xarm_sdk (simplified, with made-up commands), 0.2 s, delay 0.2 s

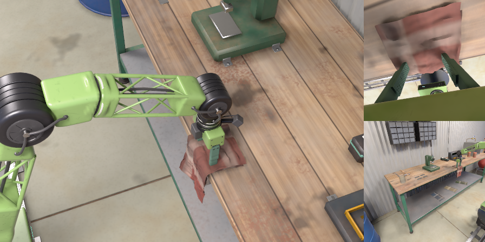R 753 -2 894, 0 0 -100, 2 -100 0, 80. Base. Camera 388 -776 2168, 21 56 -80, 94 -35 0
arm.set_servo_cartesian([752.7, -2.0, 894.1, -179.9, -0.1, 0.9])
arm.set_gripper_position(653)
base.move(0.0, 0.0, 0.0)

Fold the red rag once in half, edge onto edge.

arm.set_servo_cartesian([777.9, -1.8, 892.7, -179.9, 0.0, 1.0])
arm.set_gripper_position(656)
base.move(0.0, 0.1, 0.0)
